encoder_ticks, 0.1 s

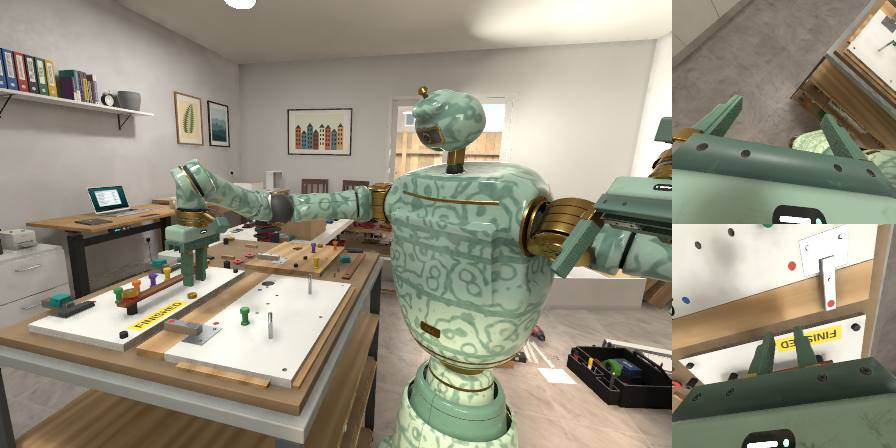R joints 96 30 -61 66 125 -141 -41, 640 -265 115, 3 -4 -100, 81 58 0, 27. L joints 149 100 -88 134 147 -115 56, 369 372 254, 54 -22 -81, -38 -92 -1, 110. Torso joints 225. Base. Camera 798 458 376, -58 -79 -20, -81 59 2
3143,2387,1351,2795,3470,439,1586,27,3745,3187,1042,3573,3715,739,2680,110,225,0,0,2048

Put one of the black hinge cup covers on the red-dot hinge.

3131,2477,1355,2854,3483,431,1573,28,3745,3186,1042,3573,3714,739,2680,110,225,0,0,2048
